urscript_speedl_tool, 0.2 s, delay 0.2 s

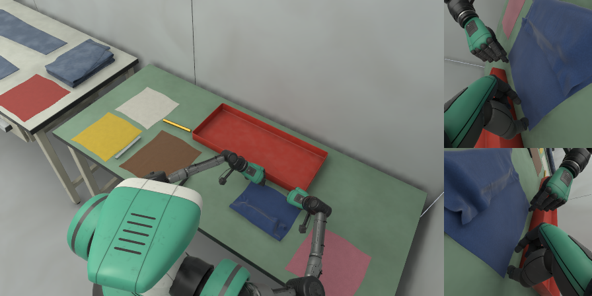R 351 1248 771, 27 88 40, -81 -2 59, 15, tips 15 25 124, 15 68 126, 6 43 74, -10 40 66, -22 39 60. L 194 1250 885, 30 88 36, -82 5 56, 15, tips 15 -25 124, 15 -68 125, 6 -43 74, -10 -40 66, -21 -39 59. Base. Camera 1274, 2 76 65, 100 -3 0

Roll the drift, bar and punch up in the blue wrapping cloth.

speedl(in_tool([0.002, 0.001, 0.003, 0.00, 0.00, 0.00]), a=5) # right
rq_move(214) # right
set_thumb([0.000, 0.000, 0.000]) # right
set_index([0.000, 0.000, 0.000]) # right
set_middle([0.000, 0.000, 0.000]) # right
set_ring([0.000, 0.000, 0.000]) # right
set_little([0.000, 0.000, 0.000]) # right
speedl(in_tool([0.000, 0.000, 0.000, 0.00, 0.00, 0.00]), a=5) # left
rq_move(214) # left
set_thumb([0.000, 0.000, 0.000]) # left
set_index([0.000, 0.000, 0.000]) # left
set_middle([0.000, 0.000, 0.000]) # left
set_ring([0.000, 0.000, 0.000]) # left
set_little([0.000, 0.000, 0.000]) # left
set_base([0.000, 0.000, 0.00])
